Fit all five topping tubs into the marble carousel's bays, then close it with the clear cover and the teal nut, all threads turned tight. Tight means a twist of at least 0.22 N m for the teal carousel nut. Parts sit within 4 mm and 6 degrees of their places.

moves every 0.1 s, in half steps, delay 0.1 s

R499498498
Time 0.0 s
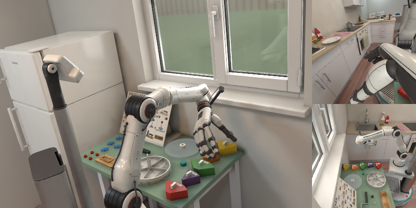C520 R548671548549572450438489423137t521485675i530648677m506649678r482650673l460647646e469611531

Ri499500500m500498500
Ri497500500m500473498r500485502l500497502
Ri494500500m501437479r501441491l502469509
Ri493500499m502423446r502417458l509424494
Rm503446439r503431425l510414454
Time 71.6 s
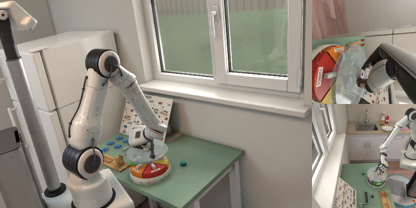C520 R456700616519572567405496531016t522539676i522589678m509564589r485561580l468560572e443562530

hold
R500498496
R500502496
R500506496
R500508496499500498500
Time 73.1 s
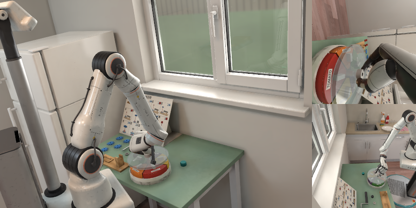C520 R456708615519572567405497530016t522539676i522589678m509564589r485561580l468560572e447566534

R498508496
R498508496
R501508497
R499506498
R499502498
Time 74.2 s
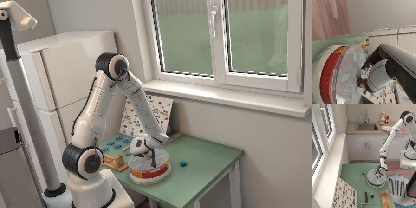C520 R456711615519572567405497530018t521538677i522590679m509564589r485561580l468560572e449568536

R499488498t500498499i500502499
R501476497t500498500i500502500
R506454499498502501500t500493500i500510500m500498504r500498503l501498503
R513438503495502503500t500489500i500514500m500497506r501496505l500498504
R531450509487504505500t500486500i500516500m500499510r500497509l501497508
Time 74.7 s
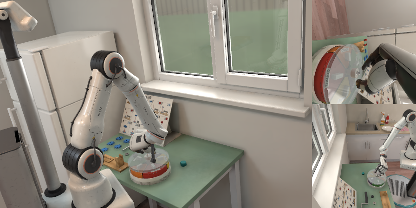C520 R457704616519573566405497531026t521533677i522597678m509562592r485560582l469558574e446564533

R552472514477508507500t500492500m500500509r500499507l501499505
R563488517471510510500t500497500m500501508r500500506l501501504
R565494516471510510500m500500505l501500502
R563496517473510509500r500500503l500500502
R563496517473510509500m500500502r500500503l500499502
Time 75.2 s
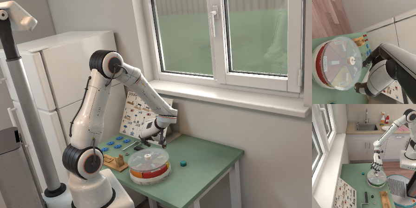C520 R472699619517587546408497539042t521523676i522610679m509562604r486557591l469557581e445563531

R563494517471510510500
R565498516471512510500l501499501
R565520516472512512500l501499501
R563546517474512511500l501499501
R560568517476510510500
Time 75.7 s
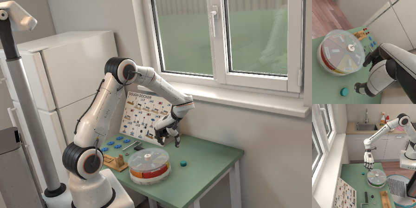C520 R489702623509598519412499548042t521523676i522610679m509562606r486557594l470556584e456574540

R554580513479510511500
R541578510484508508500
R530568507489506505500
R521548505495504503500
R513530503497502499500
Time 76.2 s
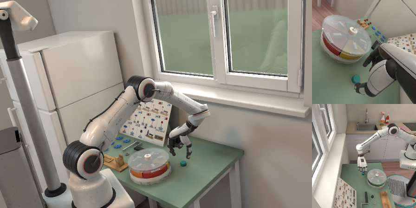C520 R501723625500600501416500554042t521523676i522610679m509562606r486557594l470555584e470598552

R504514500499502498500
R499504498
hold
hold
R499512498t500504500i500496499
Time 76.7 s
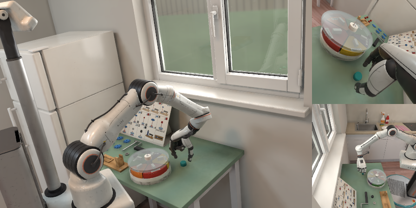C520 R503726626500600500416500555042t521523676i522610679m509562606r486557594l470555584e472602553

R499528498t500506500i500494499
R501532497
R501524497t500505500i500496500
R498516496t500504500i500497500
R498508496t500504500i500497500
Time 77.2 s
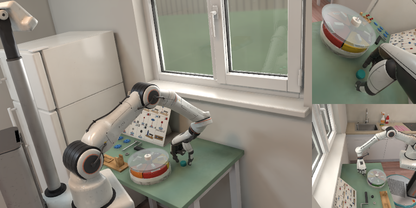C520 R503732626500600500416500555032t522529677i522604678m509562606r486557594l470555584e473606555

R499502498t500504500i500497500
R499500498t500504500i500497500
Rt500504500i499497500
Rt500504500i499497500
Rt500504500i500497500
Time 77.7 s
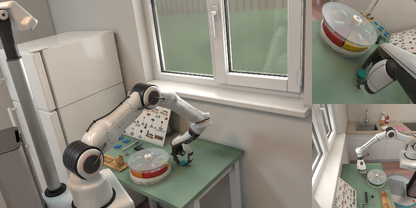C520 R503733626501600500416500555025t521535677i521600678m509562606r486557594l470555584e474607555

Rt500504500i500496500
Rt500504500i500496500
Rt500504500i500496500
Rt500504500i500496500
Rt500504500i500496500
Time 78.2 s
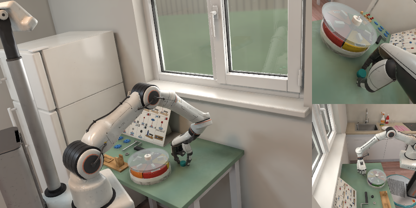C520 R503733626501600500416500555017t522541677i522595678m509562606r486557594l470555584e474607555

Rt500504500i500496500
Rt500503499i500497499
Rt500509497i501491497m500500496r500500497l500501498
Rt501515496i502486496m500499495r500500496l501501496
Rt501516495i502486496r500500496
Rt501515496m500500495r500500496l501501496
Ri502486496m500500495r500500496l501501497
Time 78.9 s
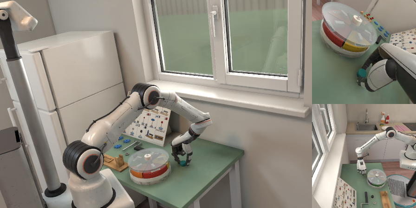C520 R503734626501600500416500555012t522543676i522592677m509561601r486557590l470556581e474607555

Rr500500496l500501497
Rm500500496r500501496l500501497
Rm500500496r500501496l500501497
hold
R499494498m500501496r499501496l500501497
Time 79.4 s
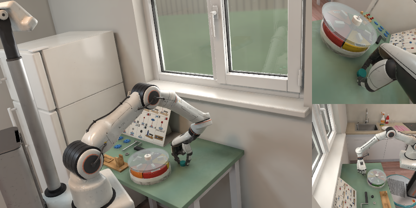C520 R503734626501600500416500555012t522544676i522592677m510561594r486558584l470558576e474607555

R499484498
R499468498
R499448498m500502498r500502499
R499430498500498500500
R496412497500494500500
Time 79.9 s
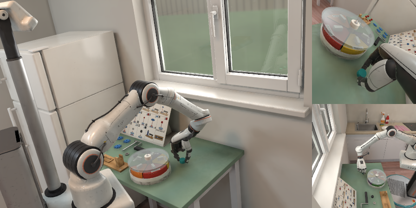C520 R503727626501600501416500555013t522544676i522592677m510563590r486559580l469559573e472603554

R494398496500490500500
R488394495498484501500
R482406496498476501500
R478436496499470503500
R476470492497466504500
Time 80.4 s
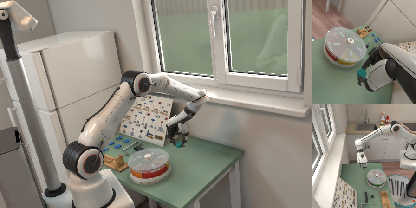C520 R500701625502600501410501543014t522544676i522592677m510564589r486560580l469559573e466590550

R473494491496464502500
R471498492498464501500
R473500491498464501500
R474500493498464501500
R472500494498464501500
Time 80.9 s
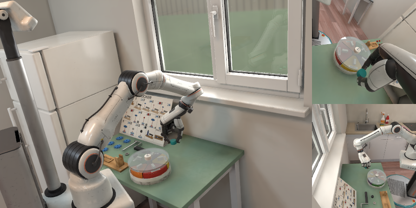C520 R493698624501600501401501511014t522544676i522592677m510564589r486560580l469559573e463592554

R471498492498462501500
R473498491498464501500
R474498493500464500500
R472498494500464500500
R471498492498464501500
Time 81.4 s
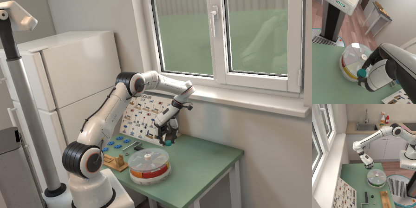C520 R486698622501600501403501476014t522544676i522592677m510564589r486560580l469559573e459594559

R473498491498464501500
R473498491498464501500
R471498492500466500500
R473498491500466500500
R471498492498464501500
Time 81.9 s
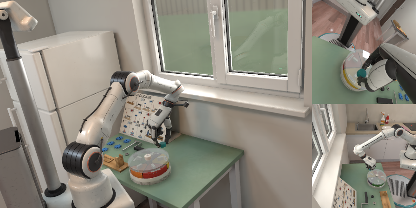C520 R479698621501600501417501444014t522544676i522592677m510564589r486560580l469559573e453593563

R472498494498464501500
R474498493499464498500
R473498491499464498500
R473498491500466500500
R471496492500464500500
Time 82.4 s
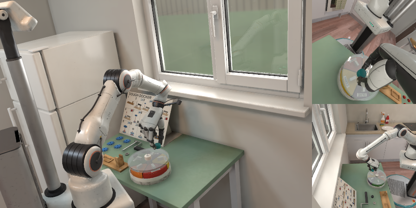C520 R471698620501600500441501419014t522544676i522592677m510564589r486560580l469559573e446590565

R471498492499464498500
R474498493499466498500
R474498493500466500500
R471496492500464500500
R471496492500464500500
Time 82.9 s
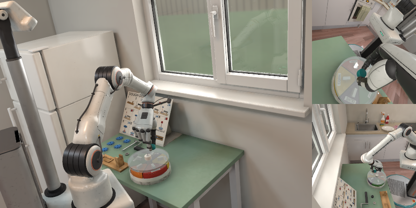C520 R464698618501600501472501404014t522544676i522592677m510564589r486560580l469559573e437586565

R473498491499466498500
R476498492499468498500
R481502494500474500500
R488512495500486500500
R495522496
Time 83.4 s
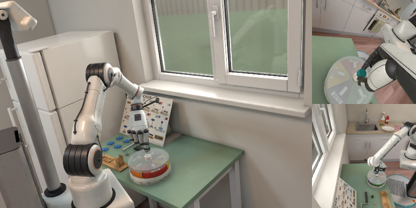C520 R457698617501600501503501400014t522544676i522592677m510564589r486560580l469559573e429581563

R499516498
hold
hold
R500498496
hold
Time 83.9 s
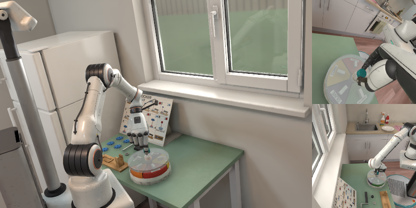C520 R457702617501600501505501400014t522544676i522592677m510564589r486560580l469559573e429582565

R499502498
R499508498
R499510498
R499508498
R499508498
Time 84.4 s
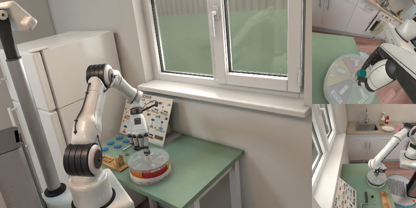C520 R457703617501600501505501400014t522544676i522592677m510564589r486560580l469559573e429583565

R501510497
R501510497
hold
R499500498
hold
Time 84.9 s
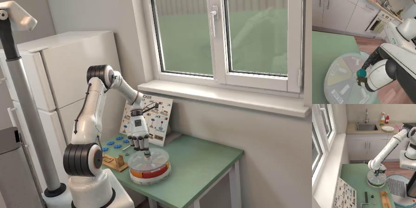C520 R457706617501600501505500400014t522544676i522592677m510564589r486560580l469559573e430584566

hold
R499498498501516502500
R501496497501538502500
R502498499501566502500
R502498499500586500500
R502498499501596502500
